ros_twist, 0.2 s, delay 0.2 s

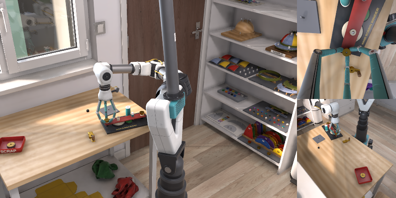R 482 -200 833, 1 0 -100, -56 83 0, 23, tips 0 -18 199, 16 8 199, -13 12 199. Base. Camera -378 1152 1854, 35 -80 -49, -91 -41 1

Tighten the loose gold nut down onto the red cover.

twist: {linear: {x: 0.000, y: -0.002, z: 0.000}, angular: {x: 0.00, y: 0.00, z: -0.11}}
gripper: {position: 0.008}
thumb: {thumb_x: 0.000, thumb_y: 0.000, thumb_z: 0.000}
index: {index_x: -0.009, index_y: 0.004, index_z: 0.001}
middle: {middle_x: -0.004, middle_y: -0.005, middle_z: 0.002}
cmd_vel: {linear: {x: 0.000, y: 0.000}, angular: {z: 0.00}}
